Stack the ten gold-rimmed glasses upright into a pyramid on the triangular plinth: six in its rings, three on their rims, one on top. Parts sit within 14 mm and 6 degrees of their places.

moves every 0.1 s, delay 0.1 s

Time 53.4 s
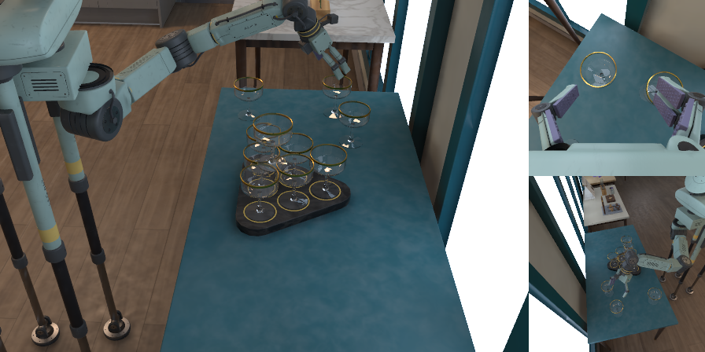C536 R552681635547584526549500413115e439665624

R519523539501490499500
R515523529501493499500
R510520517501495499500
R505512507
hold
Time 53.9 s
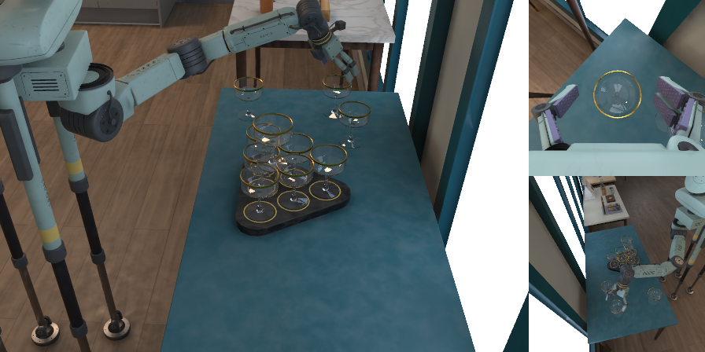C536 R559693651543584533561500421115e447669619

hold
hold
hold
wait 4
R501515499e496504502
R501527499e494511503
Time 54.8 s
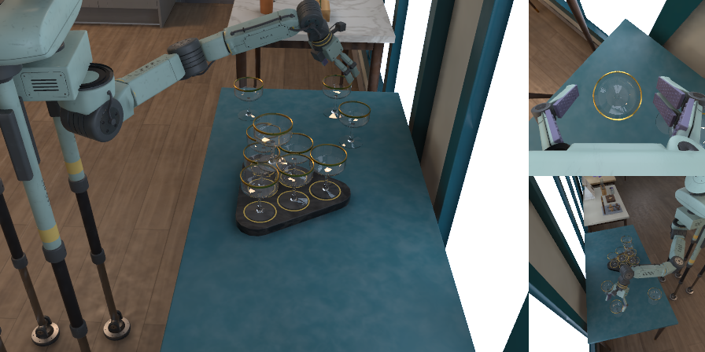C536 R559693651544583534561500421115e447669620

R501528500e496514502
R500520500500500500471
R500512500
R500508500
R500505500
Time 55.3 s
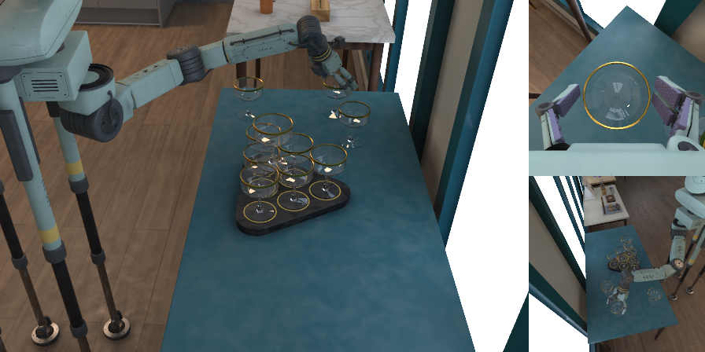C536 R559705651544583534561500421108e445674621

hold
hold
hold
hold
hold
R498488496
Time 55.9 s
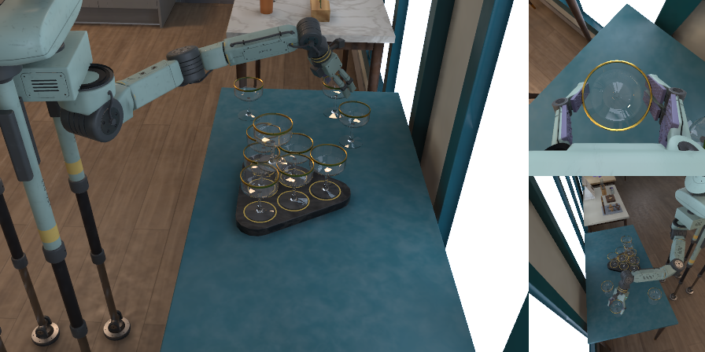C536 R559706651544583534561500421089e445675621

R494476491500499500500
R488466482500498500500
R482463472500496500500
R478464464500494500500
R476467460500493500500
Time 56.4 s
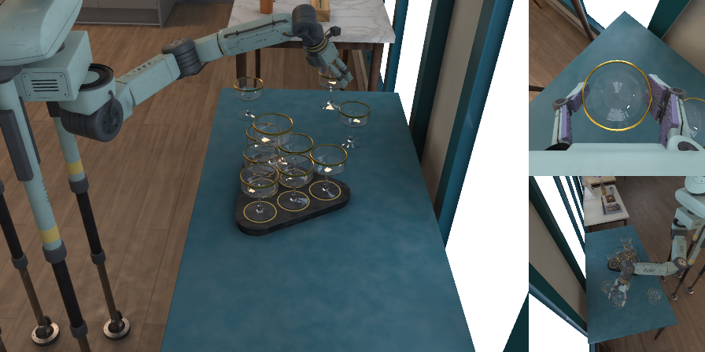C536 R553692641543583536565500424089e442670622

R475470458500493501500e494483502
R474472456500492501500e497480500
R474474455499492501500e498481499
R474476454499491500500e498470497
R474478454500491501500e495455494
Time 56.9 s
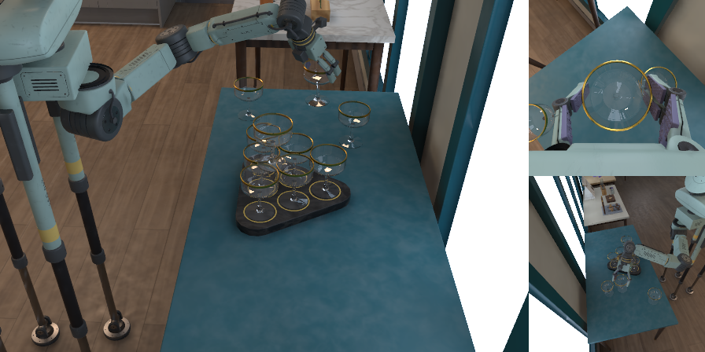C536 R540677619537583541574500433089e439661623

R473479453500491501500e494449490
R473480450499491501500e500459487
R475483451499491501500e508474486
R475485450499491500500e509471483
R475486450500491500500e507467481
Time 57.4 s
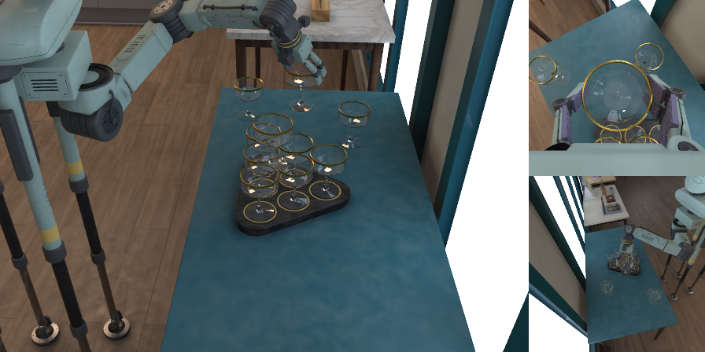C536 R526667593530583547584500446089e438641618

R474488449500492501500e511472479
R475491449499493501500e516482479
R476494450499493501500e517486479
R476497452499494500500e515484478
R480502461500496500500e511486482
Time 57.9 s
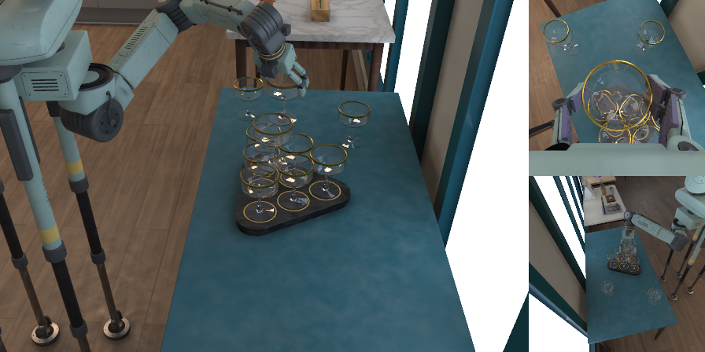C536 R513662567523583551591500459089e445628608

R485506472500497501500e508491487
R493505486e505497493
Re502499498
R500500499499500500500
hold
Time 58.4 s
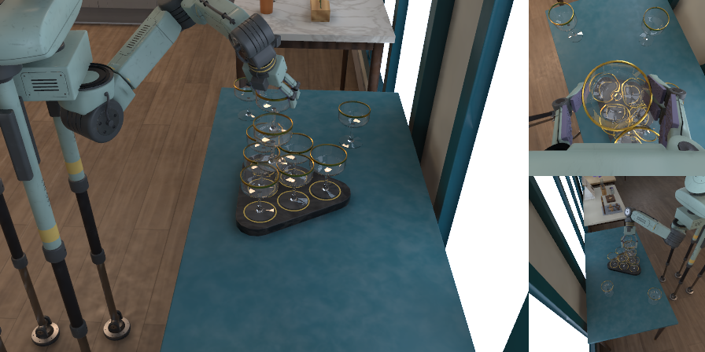C536 R508663557521583551592500462089e448624602

hold
R500506498
R500513496
R500516495
R500515496
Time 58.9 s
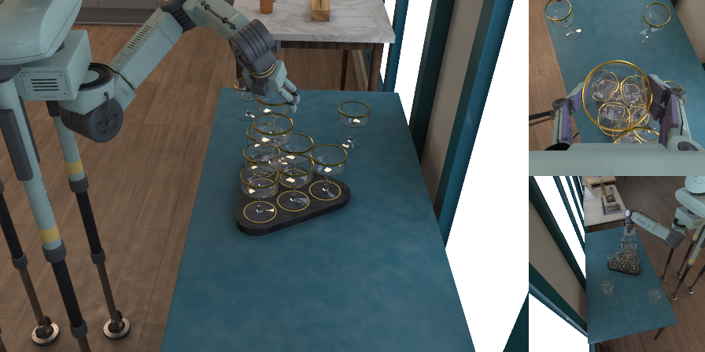C536 R508668556521583551592500462089e450626602

R500511498
R500506499500500500511
hold
hold
hold
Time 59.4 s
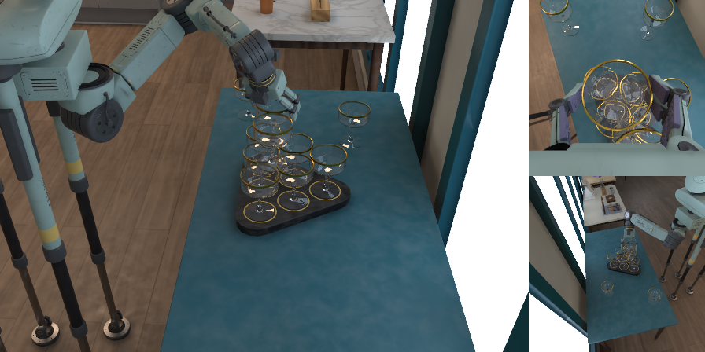C536 R508671555521583551592500462101e451627602

hold
hold
R502489502500500500514
R505480506e493491499
R513479516500502500500
R522485526500505500500
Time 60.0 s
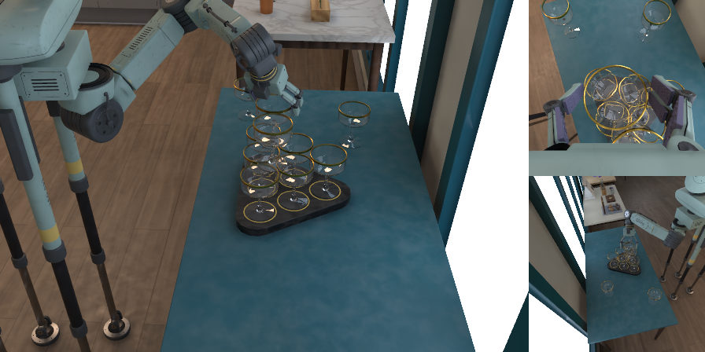C536 R509667556521583551592500462104e450626602

R532494534500509500500
R537502534500513500500e492512515
R540506534500515499500e493514515
R541507533500517499500e495516514
R541508532500518499500e496517513
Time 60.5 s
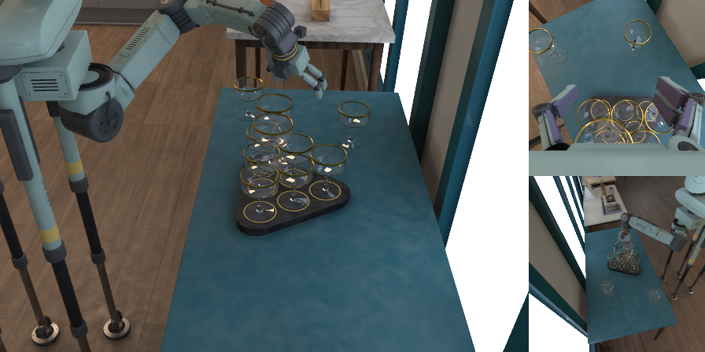C536 R525664572529584546584500446114e446630608

R540508531500519499500e497518512
R538509530500519499500e498518511
R537510529500518499500
R536514530500518499500
R536518530500518499500
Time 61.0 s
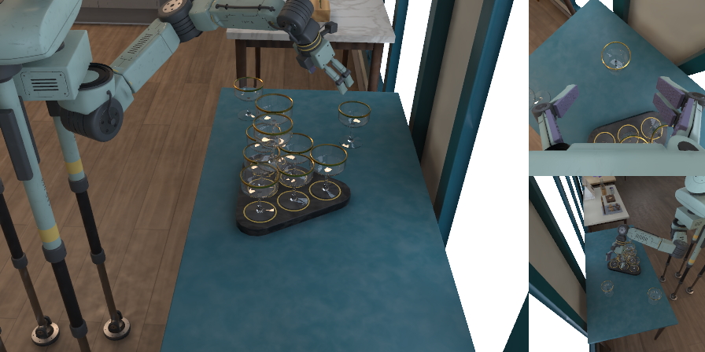C536 R546669589542584534562500422114e445639614

R534523528500518499500
R532528527500517499500e506523504
R529535524500516499500
R524537519500513499500
R516534512500509499500
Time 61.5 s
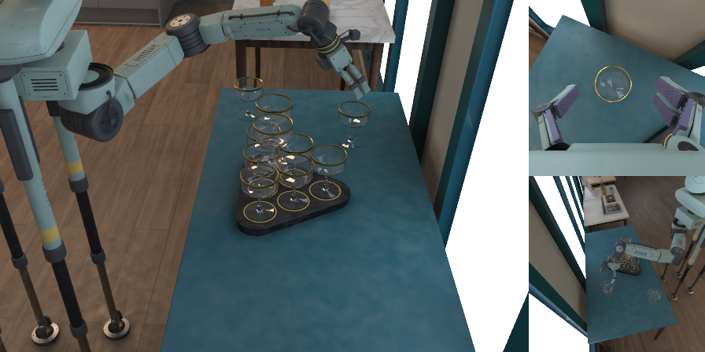C536 R564684605551584517533500406114e449655617

R509527506500506500500
R504515502
R501505500500501499500
hold
hold
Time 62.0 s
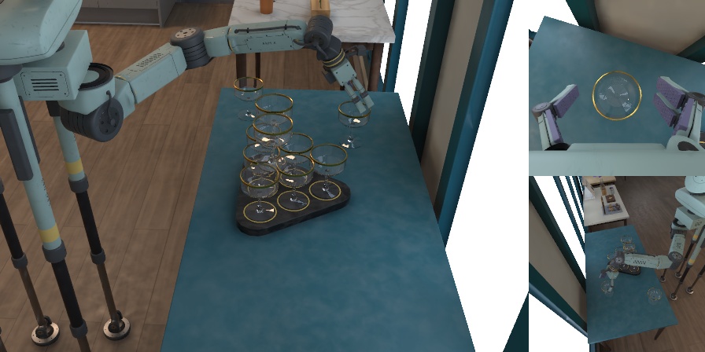C536 R568693608552584514526500403114e449660617

R501514499
R501527500e500511502
R500529500e497510503
R500519500500500500472
R500512500
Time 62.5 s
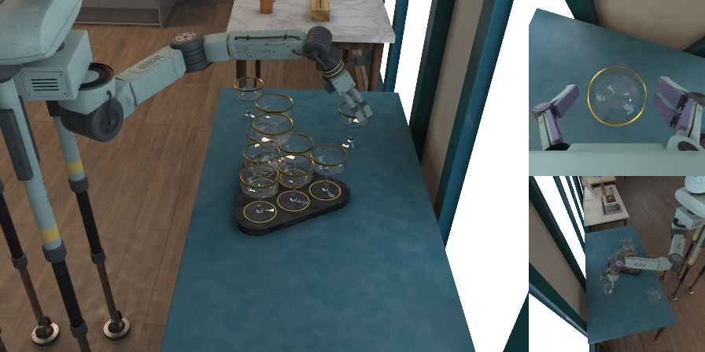C536 R568702608553584514526499403114e448664618

R500509500
hold
hold
R500500499
hold
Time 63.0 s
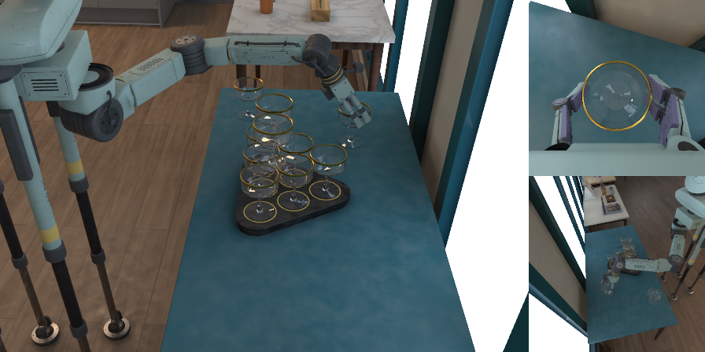C536 R568706608552584514526500403089e448666618

R500498499
R499488497500501500496
R496476493
R491465485
R485461477500501500500
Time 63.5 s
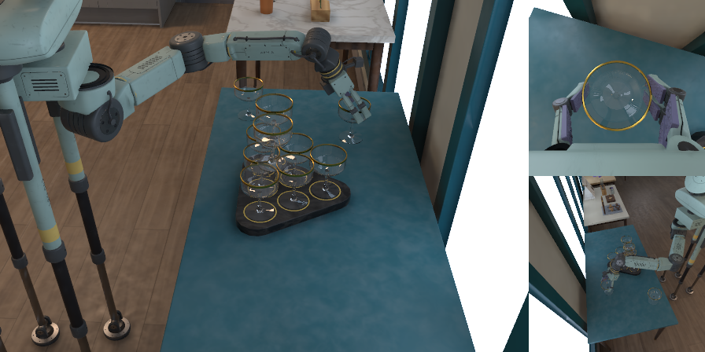C536 R567699606553584513525500403089e448664618

R482459469500502500500e494475500
R480461466500502500500
R478462463500503501500
R477464462500503501500
R477467460500503500500e498478495
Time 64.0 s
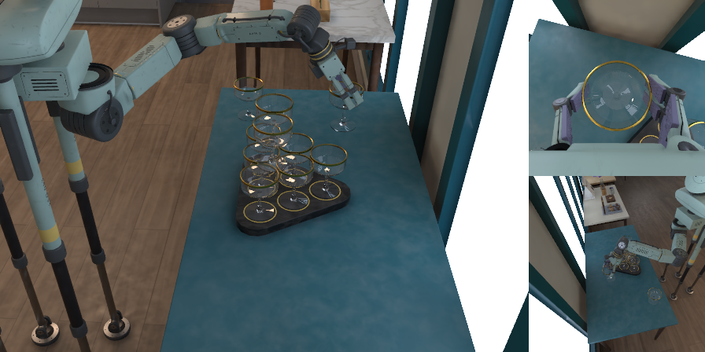C536 R556678588553584512521500402089e445653618

R477470459500503500500e499479494
R476473456500503500500e500480493
R475477455500503501500e502482492
R474483454500503501500e504484491
R474487453499503500500e505487491
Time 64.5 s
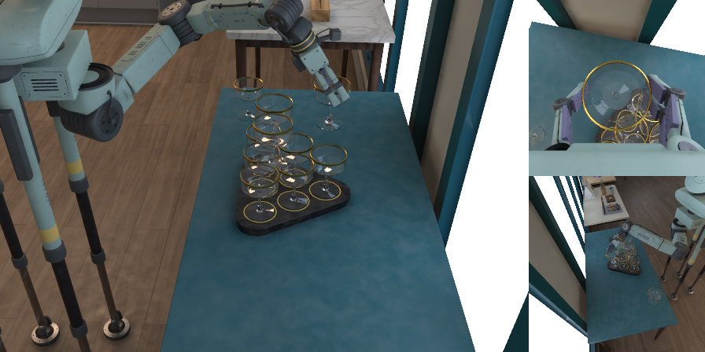C536 R544664565554584509516501401089e445642615

R474492451499503500500e506487490
R476497454e513496489
R481503464500501501500e517508491
R487508475e514511494
R493506488e506504497
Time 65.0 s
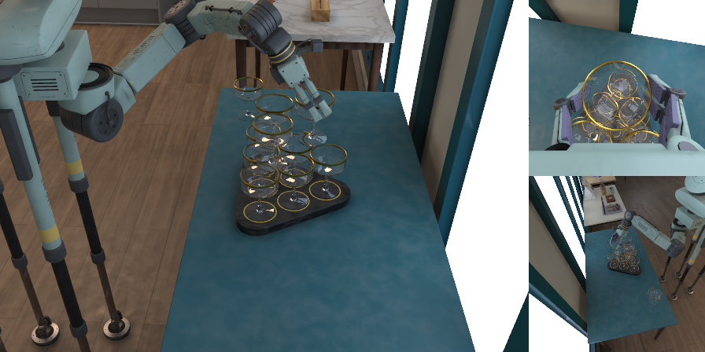C536 R532662543554584507512500401089e450639610

R497502496500501500500
hold
hold
R499505500
R497512500
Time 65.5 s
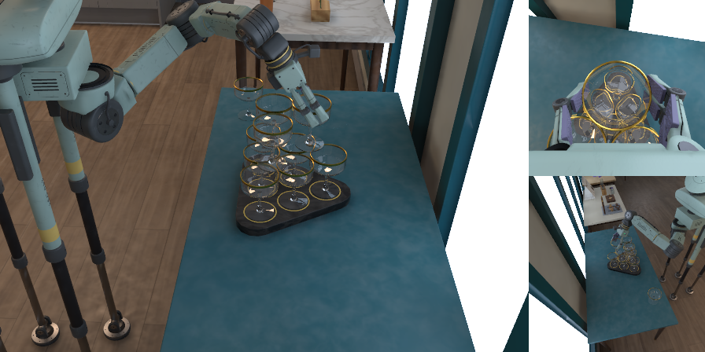C536 R530664541554584507512500401089e451640610

R496516500
R496515500
R498511500
R499506500500500500511
R500502500
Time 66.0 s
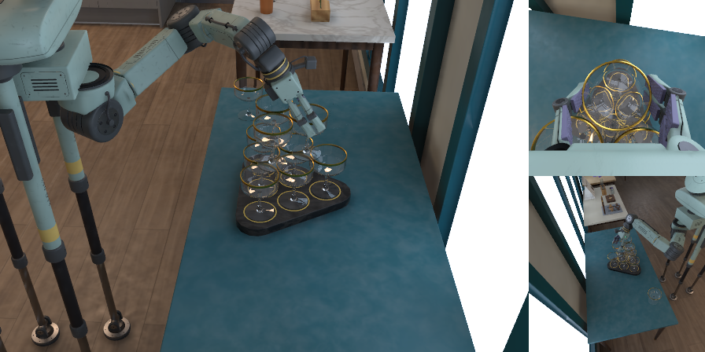C536 R529671541554584507512500401089e451643611

R500501500
hold
hold
hold
R499487501500500500514
R497474505
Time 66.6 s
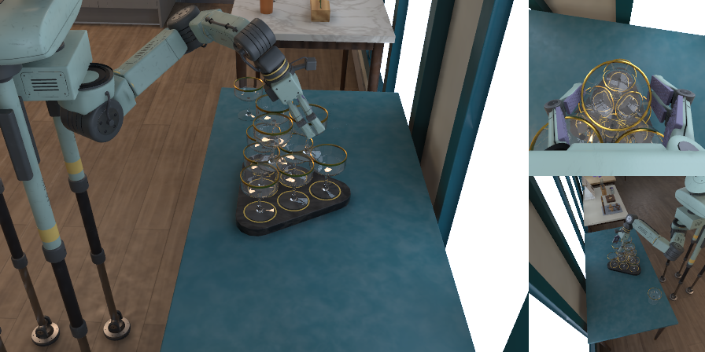C536 R529671541554584507511500401100e451643611

R492465515500499500500e487485503
R488463527500497501500e479486509
R484470539500496501500e473494516
R481480548500496501500e468502521
R480492551500496500500e465509523
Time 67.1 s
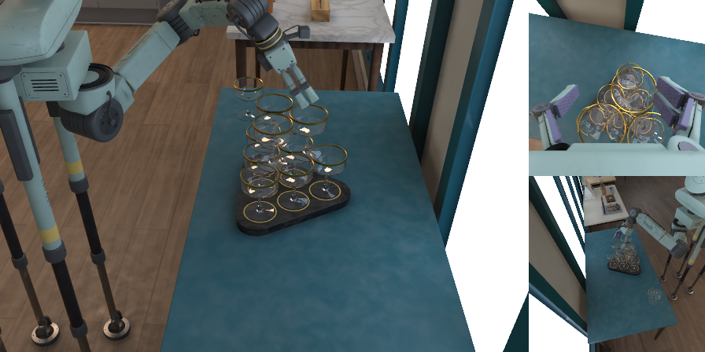C536 R524655552553584508515500401114e443638615

R480499554500495501500e464513523
R482505555500494501500e465516521
R483509553500494501500e465518519
R483513552500494501500e466519516
R483516552500494501500e466520514
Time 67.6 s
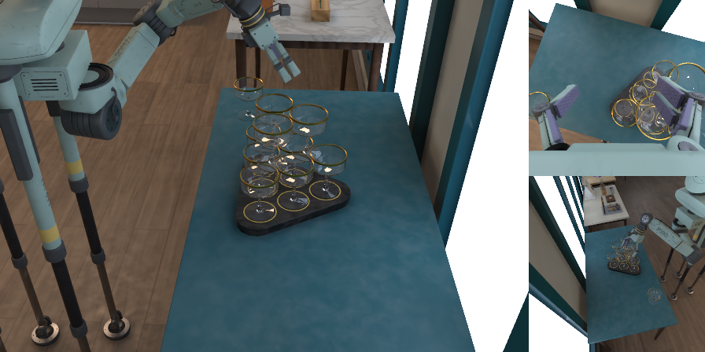C536 R514655580552585512523500403114e424646626

R483519551500494501500e466521512
R482522551500494502500e467523510
R482523549500494502500e468523508
R482524547500493501500e468523506
R482526547500493501500e469523504
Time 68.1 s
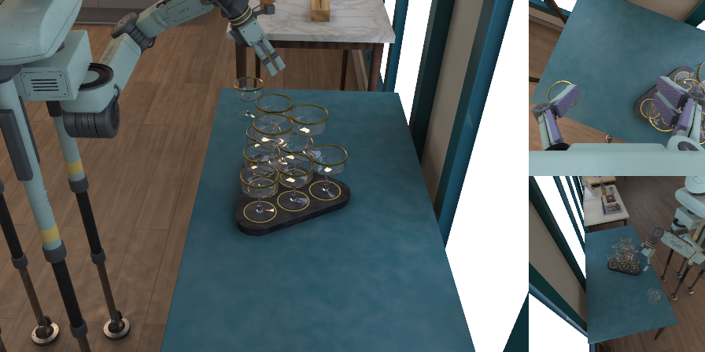C536 R504665607548586517534500406114e405658633

R483527548500494501500e470522502
R483528547500495501500
R483528546500495501500
R483530545500495501500
R485531541500496500500e478523497
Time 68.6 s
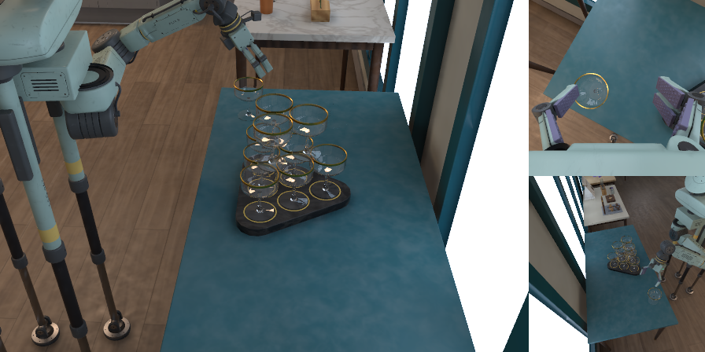C536 R495679632545587521543500410114e390671634

R489530528e481518496
R494525516501498500500e490513497
R497514506
R499507501
R500499500500500500500
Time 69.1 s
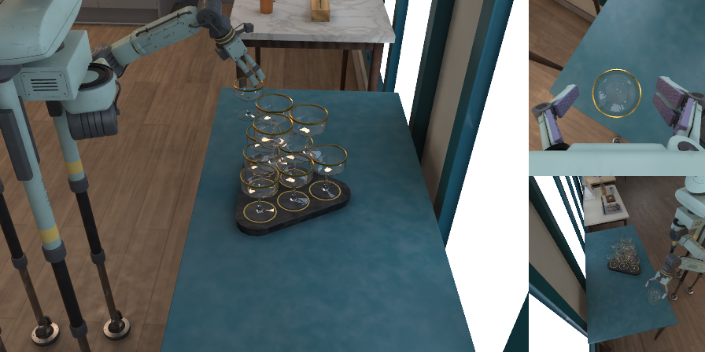C536 R489693646544587523547500412114e382680632

hold
R500502500
R501514500
R500525500
R500525500
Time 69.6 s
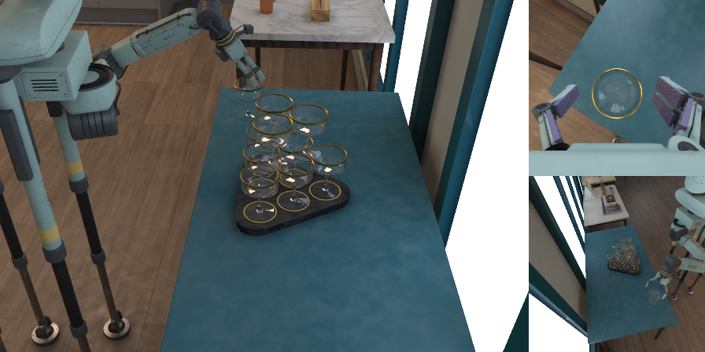C536 R490696646544587524548500412114e381682632

R500519500500500500472
R500514499
R500509500
hold
R500501500
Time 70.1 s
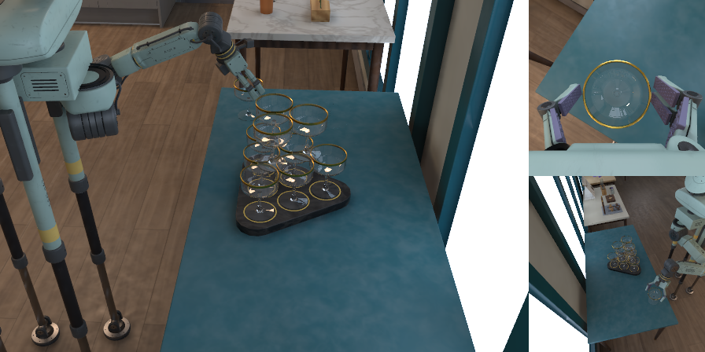C536 R490705646544587523547500412105e380688631

hold
hold
hold
R500500500500500500495
hold
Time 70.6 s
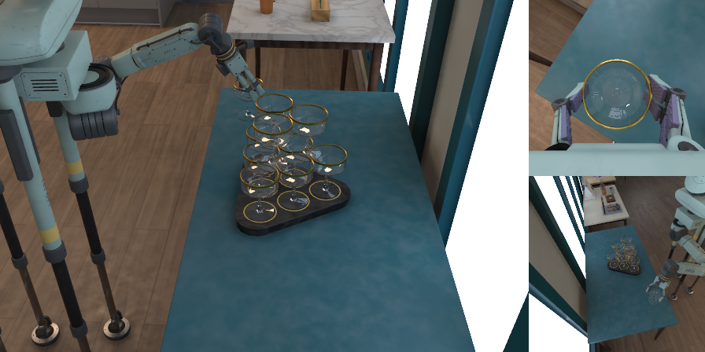C536 R490706646544587523547500412090e380688630

hold
R501489498
R502476494500501500500
R503463487500503500500e509476505
R505457480500504500500e512471505
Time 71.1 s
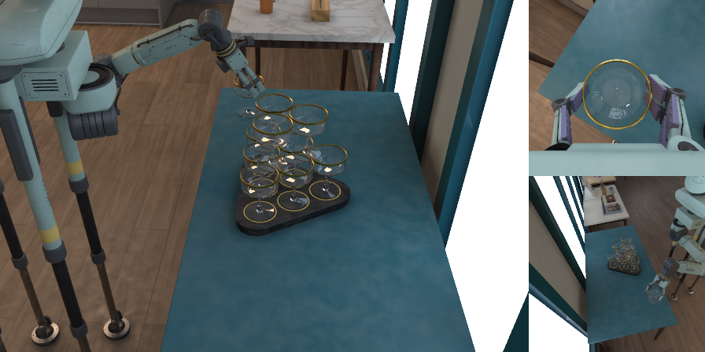C536 R490701645544587523547500412090e381686631

R507454472500506500500e514471505
R509457467500507500500e519472504
R510458465500507500500
R510458464500508500500
R510460463500509500500e522472500
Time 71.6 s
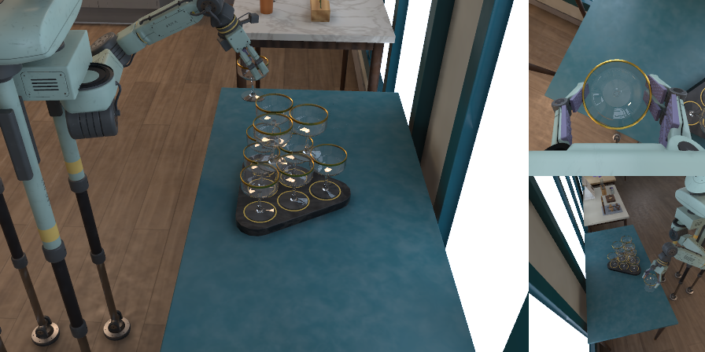C536 R494676628546587518536500407090e392668634

R510460463500509500500e521472499
R510461463499509500500e523472497
R510462463499509500500e524474496
R510463460500510500500e519466493
R511464459500510500500e514460490
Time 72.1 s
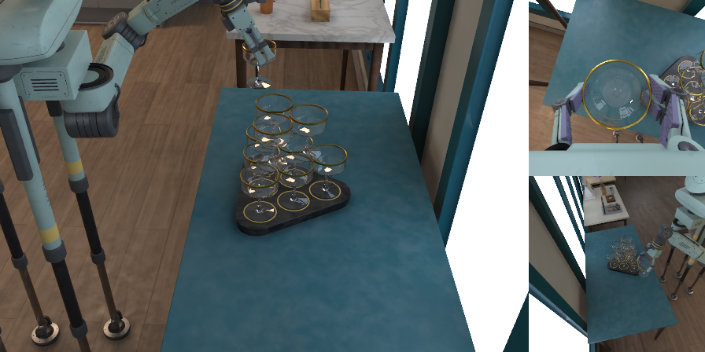C536 R499657610548587510522500402090e402656633

R510466459500510499500e517467489
R511468456500510499500e524473488
R511472454500510500500e527476487
R512474452500509500500e528476485
R512479450500509499500e533484485
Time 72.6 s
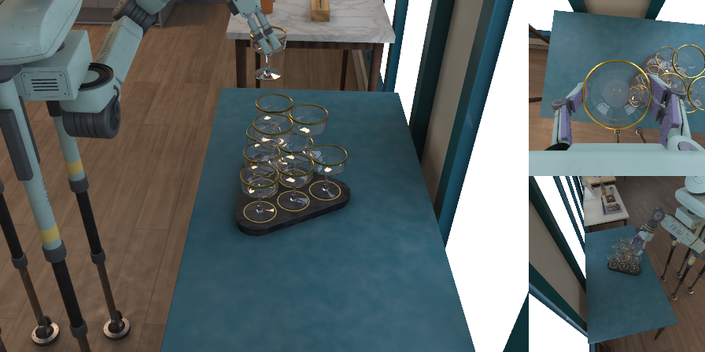C536 R505640587549587502503500400090e413638626

R511483449500509499500
R511489448500508500500
R511493448499507500500e529486481
R511498447499507500500e526487481
R510502451500506499500e524490482
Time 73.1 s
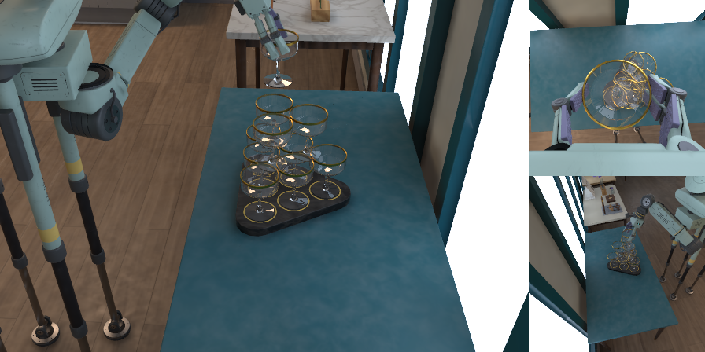C536 R511632559548587494488500401090e430630617

R508506461500504499500e519494486
R506509473499503500500e513498491
R502507487
R500502496
hold
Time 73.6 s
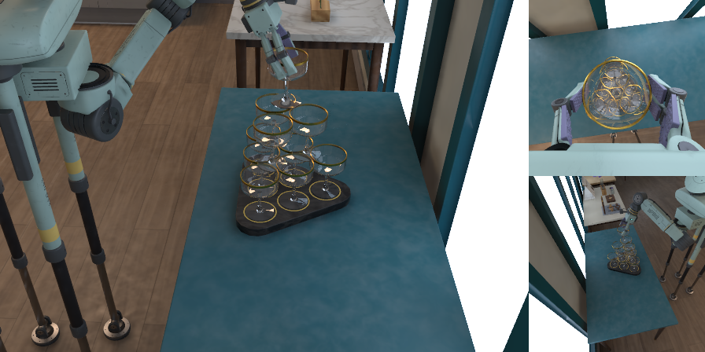C536 R515635541548587490481500402090e439627610

hold
R500500500
hold
R500503500
R500509500
R500514501
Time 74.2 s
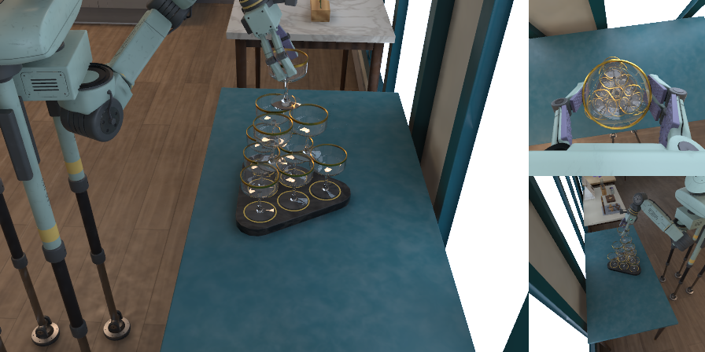C536 R515636541548587490481499402090e439628611

R500516501
R499513501
R499508500
R500504500500500500510
hold
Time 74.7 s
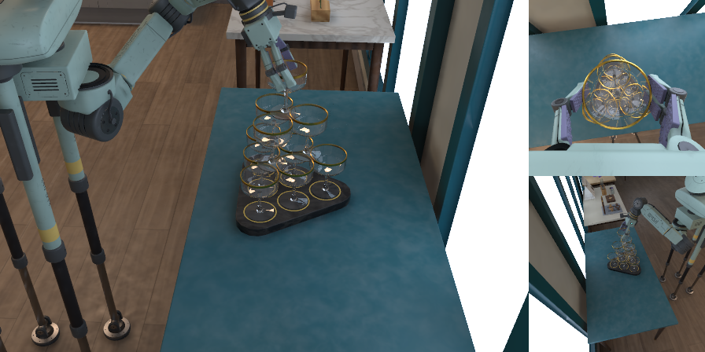C536 R515642541548587490481499402090e440631613

R500501500
hold
hold
hold
R500491500501500500520e498493497
R500482500e498488494
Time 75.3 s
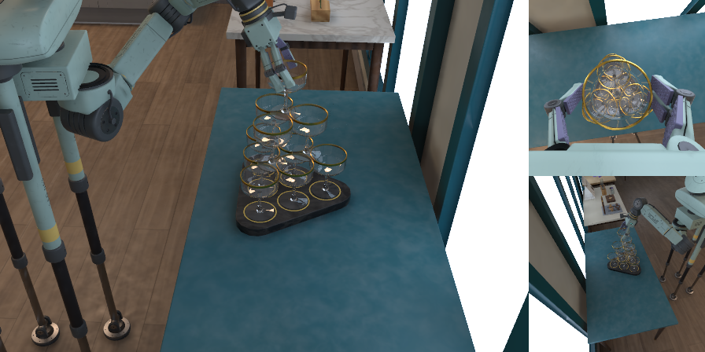C536 R515642541548587490481499402100e440631613

R497474500500501500500e498487493
R492471501500502500500e497488494
R481475504500504500500e492494501
R469481506500506500500e486500508
R457490509500508500500e481509516
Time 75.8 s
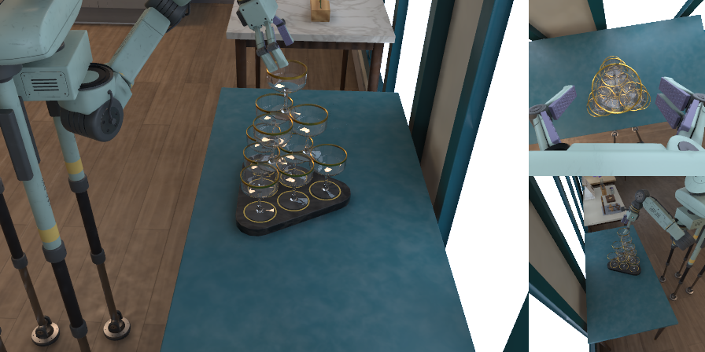C536 R509629542548587488477500403120e436626612

R449497510500510500500e479515520
R446500510500511500500e478518520
R449501509500511501500e480517517
R460501507500508501500e486513512
R473501505500506501500e491509508
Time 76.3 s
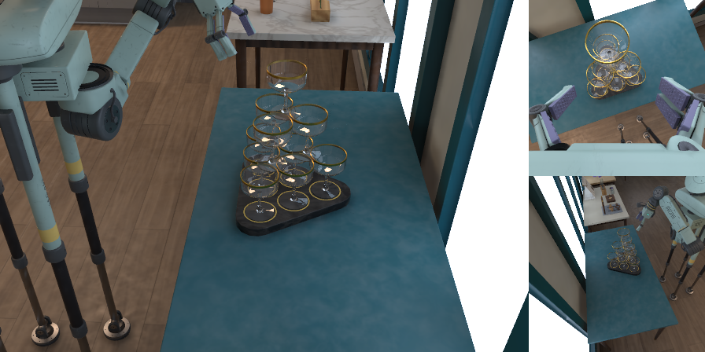C536 R485627547546587481461500408120e426633620

R486501503
hold
hold
hold
hold
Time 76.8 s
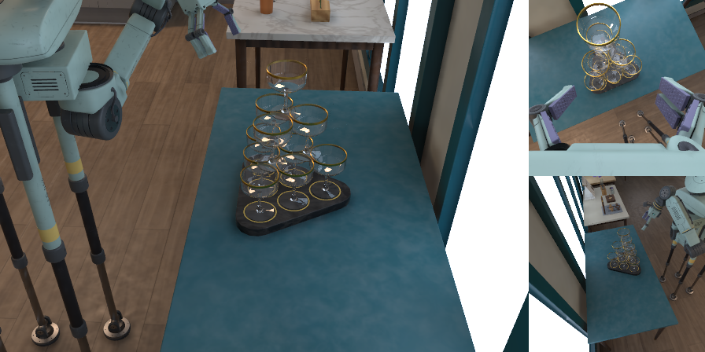C536 R478627548545587478456500410120e424635622

hold
hold
hold
hold
hold
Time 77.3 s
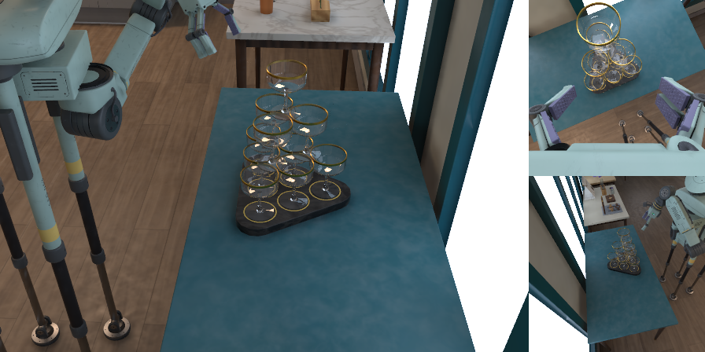C536 R478627548545587478456500410120e424635622

hold
hold
hold
hold
hold
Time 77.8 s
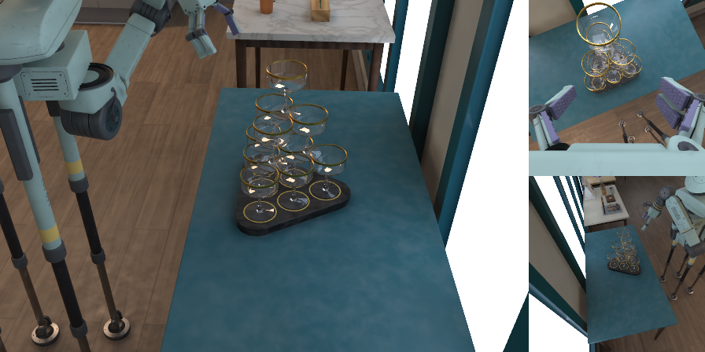C536 R478627548545587478457500410120e424635622

done
